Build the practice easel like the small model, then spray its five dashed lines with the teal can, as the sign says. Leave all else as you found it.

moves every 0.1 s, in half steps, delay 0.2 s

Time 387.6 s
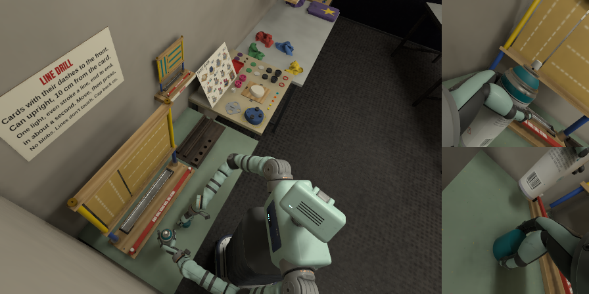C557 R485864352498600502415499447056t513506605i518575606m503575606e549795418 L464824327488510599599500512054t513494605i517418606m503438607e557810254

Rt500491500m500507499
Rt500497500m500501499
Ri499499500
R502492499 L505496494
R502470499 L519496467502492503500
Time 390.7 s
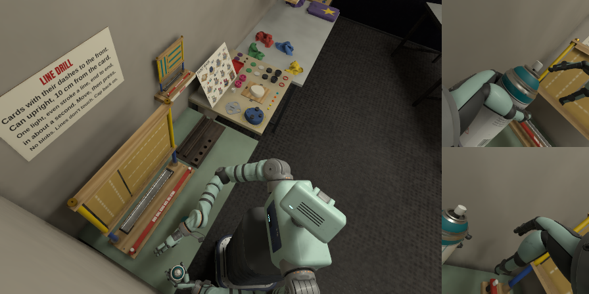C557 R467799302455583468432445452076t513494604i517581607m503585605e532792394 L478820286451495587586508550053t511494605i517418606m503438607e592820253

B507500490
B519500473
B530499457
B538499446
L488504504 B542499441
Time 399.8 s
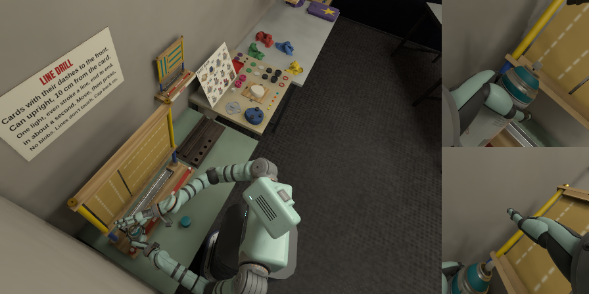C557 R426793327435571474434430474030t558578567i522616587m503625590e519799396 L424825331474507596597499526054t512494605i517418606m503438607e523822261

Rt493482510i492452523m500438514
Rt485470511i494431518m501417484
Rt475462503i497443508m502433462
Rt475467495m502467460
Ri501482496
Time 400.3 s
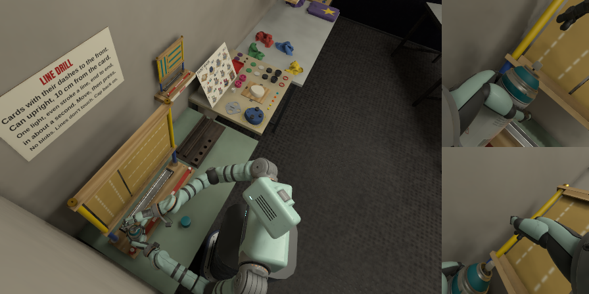C557 R426793327435571474434430474000t536560574i514557608m504544584e519799396 L424825331474507596597499526054t512494605i517418606m503438607e523822261

Rt491491496i501493498
Rt498497499i500498500m500500498
Rt500499503i499505502
Rt499496517i499517503m499501510
Rt496479533i499530502m498514531
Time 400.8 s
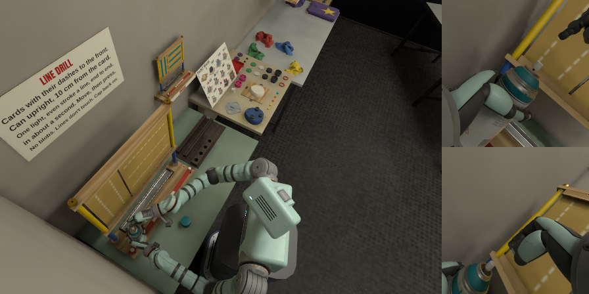C557 R426793327435571474434430474000t520539569i514544606m505537563e519799396 L424825331474507596597499526054t512494605i517418606m503438607e523822261

Rt494459533i502536500m498534541
Rt494456521i502531497m499546532
Rt496469506i505520496m500541515
Rt498484498m500525502
Rt499492498m500512499
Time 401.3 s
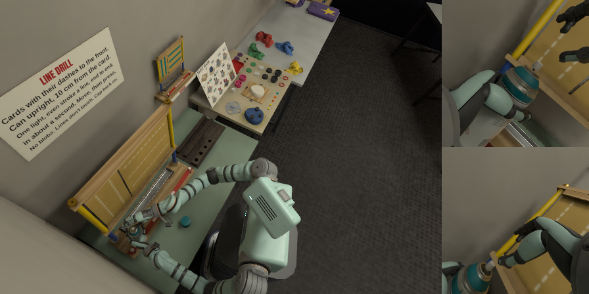C557 R426793327435571474434430474063t514501606i515582606m503571605e519799396 L424825331474507596597499526054t512494605i517418606m503438607e523822261

hold
hold
Rt506503501i500504498m500502500
Rt531522501i501509496m500508499
Rt549548490i503523487m500519496
Rt545570472i504529480m500530487
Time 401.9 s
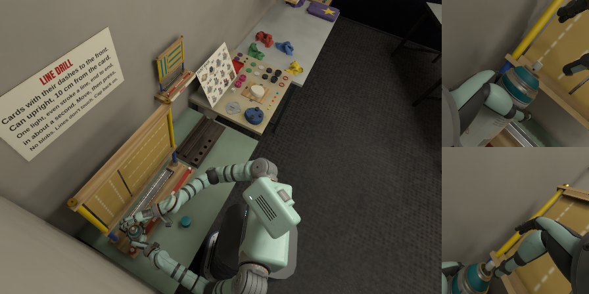C557 R426793327435571474434430474080t513490603i518588605m503589605e519799396 L424825331474507596597499526054t512494605i517418606m503438607e523822261

Rt513578460i504525480m500530483
Rt488559466m500518488
Rt483532482i501505495m500508493
Rt490509497i499500500
Rt496495505i494481514m500481512
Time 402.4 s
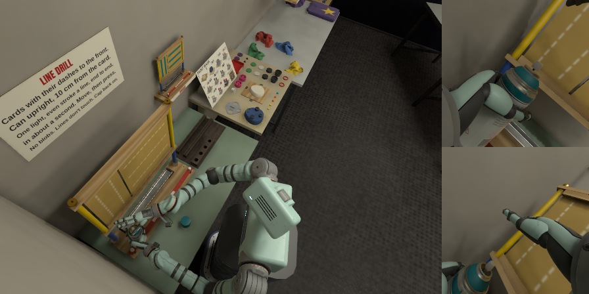C557 R426793327435571474434430474033t562574569i522616587m503624590e519799396 L424825331474507596597499526054t512494605i517418606m503438607e523822261

Rt492482510i492452522m500437512
Rt483471509i494434516m501415484
Rt473462500i497446506m502433465
Rt475468494m502468461
Ri500488498m501493480
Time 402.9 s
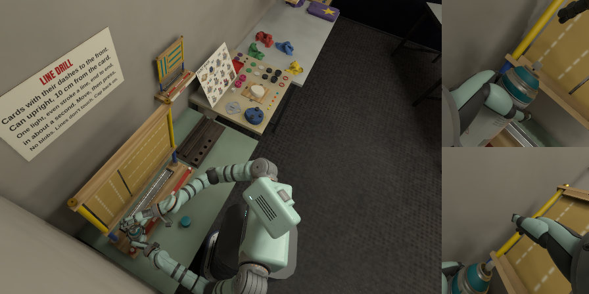C557 R426793327435571474434430474000t544570574i514576607m503569602e519799396 L424825331474507596597499526054t512494605i517418606m503438607e523822261

Rt492491496m501498492
Rt496496498i500496499m500499497
Rt498498499i501495499
hold
Rt499499500
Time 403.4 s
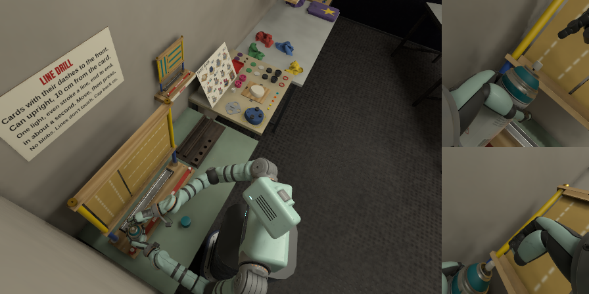C557 R426793327435571474434430474000t519539568i514544606m505537563e519799396 L424825331474507596597499526054t512494605i517418606m503438607e523822261

Ri500499500
hold
R503494500 L503494500
Re492504503 Le504512512
Re489512505 L503494500e508526521
Re486520505 L501494502e508536526
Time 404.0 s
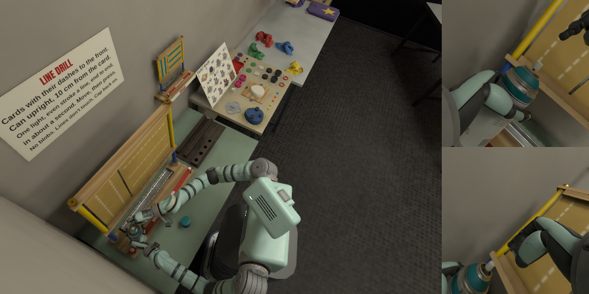C557 R426792327434571474434430474000t517537568i515540605m505537563e519799396 L425824331474507596597499526054t512494605i517418606m503438607e523822261

Re483522504 L501492502e507538527
Re481524504 Le505542528
Re480526502 Le503542525
Re481526501 L503494500e499540523
Re484522501 Le498534518
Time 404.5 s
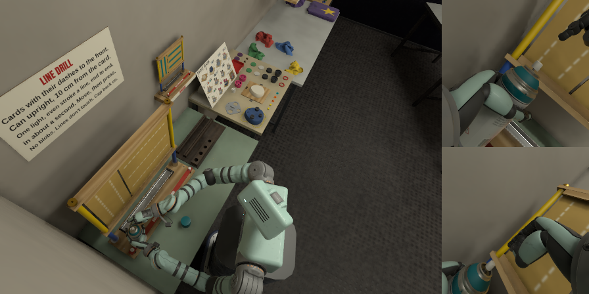C557 R426793327435571474434430474000t517537568i515540605m505537563e516804397 L424825331474508596597499526054t512494605i517418606m503438607e526831268

R503496500e487516502 L503494500e496526512
Re491512501 L503496500e496516508
Le497506502
hold
hold
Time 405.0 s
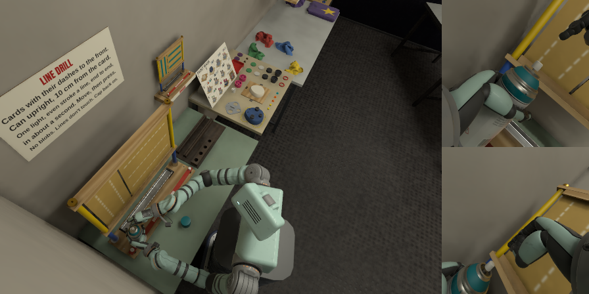C557 R426793327435571474434430474000t517537568i515540605m505537563e511810397 L424825331474508596597499526054t512494605i517418606m503438607e526840272

hold
hold
R503510500 L503496500
R503520500 L503494500500500500500e495500489
R503522500 L503494500503500500500e492500481
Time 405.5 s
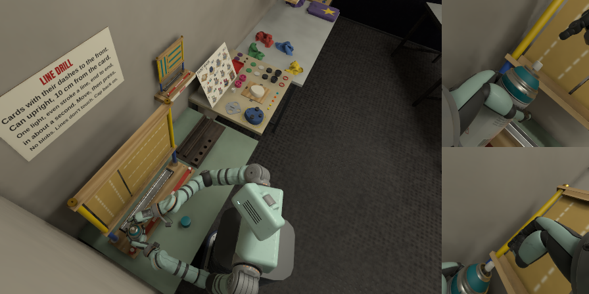C557 R426793327434571474434430474000t517537568i515540605m505537563e511810397 L424825331474507596597499526054t512494605i517418606m503438607e526840272

R504522499498500501500 Le493498483
R504520499 L503496500501500502500
R504520499 Le492498486
R503524500 L503494500
R503520500 L503486500e491498491
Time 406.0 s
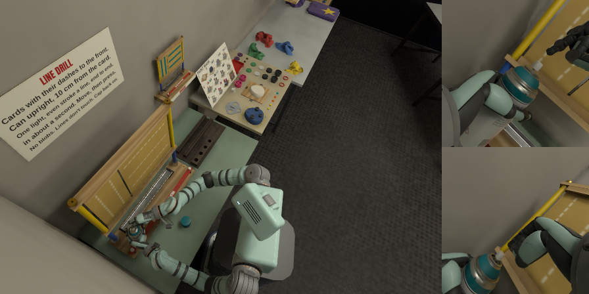C557 R427800327434571474434429474000t517537568i515540605m505537563e514814397 L425824331474505596597499526054t512494605i517418606m503438607e525840269

R503496500 L502458503e485494496
R504464499 L502424506e473490500
R503428500 L502394506501500502500e458484493
R502402499i500496499 L502376503t503474498i501518503m501510495e440476481
R499392498 L502360503e428466477
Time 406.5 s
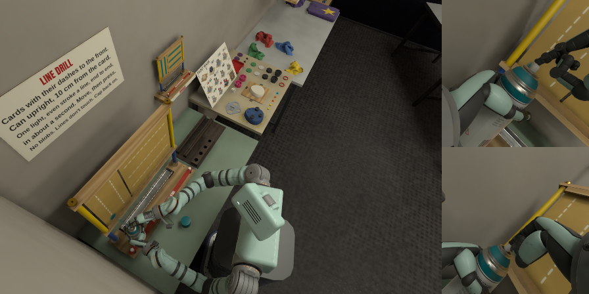C557 R427796327434570473435429474000t517537568i514546606m505537563e514814397 L424815332474505597597498526054t510494605i515417606m502438607e522839266

R499390498i501493498 L504358502e428462494
R499388498i501491498 L504360502e432460514
R500390500i502490497 L505362504e430456522
R500390500i502488497 L506362505e427446524
R500390500i502488496 L505362504e424438524
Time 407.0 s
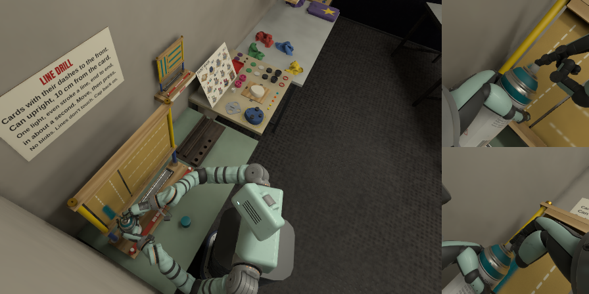C557 R427764327434570473435428474000t517537568i513549607m505537563e503797395 L424782332474503597597498526055t509494605i515415605m503438606e506831264

R500390497i502487496 L507362503e426430523
R500388497i502486496 L507364503e427422522
R500372500i503485495 L507376500e437422518
R500364500i503485495 L508392497e448430512
R503398500i502487495 L508422497e464448508
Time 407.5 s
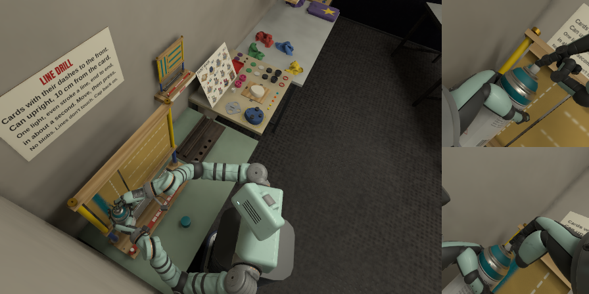C557 R427731327434570473435429474000t517537568i514545606m505537563e495773390 L424749332474503597597498526054t507494605i515415605m503438606e487814271

R510442508 L509456506e481470508
R528470544i499501500 L524482542e496488529
R545484578 L541492579e503494549
R547490584i497504502 L545490586e496486532
R537490567i499503501 L539490566e493484515
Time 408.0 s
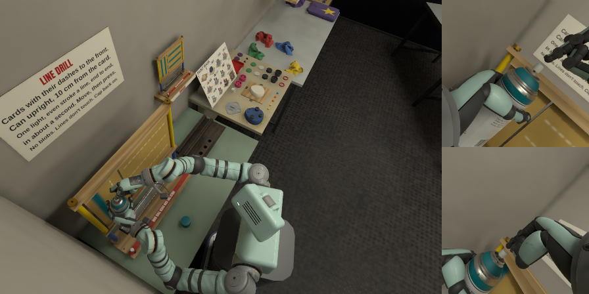C557 R430712332434571474434429474000t517536568i517535603m505537563e495756389 L427736337474504597597499526054t509495605i517416606m503439605e479802276

R523492533i499504501 L522494531e497492507
hold
Lt503473499m501508497
Ri500499500
hold
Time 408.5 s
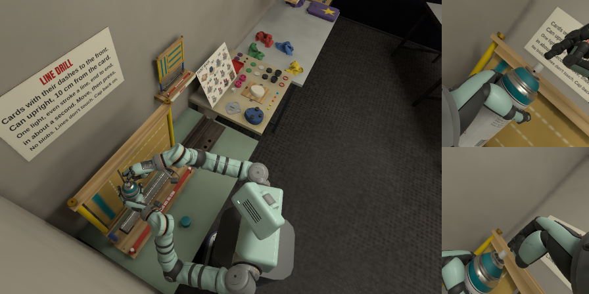C557 R436711344434570474434429474000t517537568i515540604m505537563e496758398 L433735349474504596597500526054t509495605i517416606m503439605e479799281

hold
Ri500501500 L507494503
R507496503 L506494501
hold
L503496500
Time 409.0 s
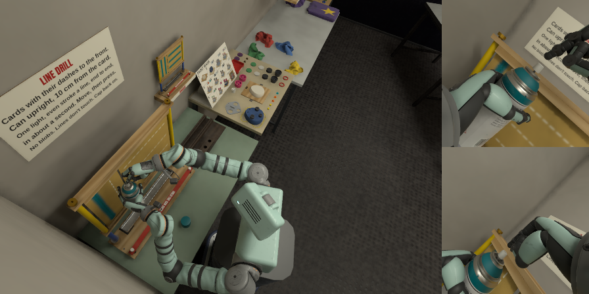C557 R436711344434571474434429474000t517537568i515539604m505537563e496758398 L433735349474504596597500526055t508495605i517416606m504439605e479800281

Ri500501500 Li499517502
hold
R503504498i500501500 L503494498502498499500
R501516494i500501500 L504490495506498498500e497498492
R501532494 L505506497509500499500e502510482
R503550498i500501500 L505536497504500499500
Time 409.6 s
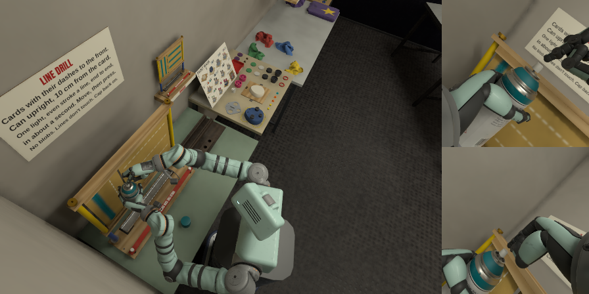C557 R436713344434571474434429474000t517537568i515538604m505537563e496759399 L433734348473503596596498527052t508494605i517420606m504438605e479799282

R502584499 L503564500
R502620499502500499500 L502586506
R502636499i499500500 L503598508e544568469
R500636500i499500500 L505602504i501515502e550564463
R499634498i499499500 L506604501e552558463
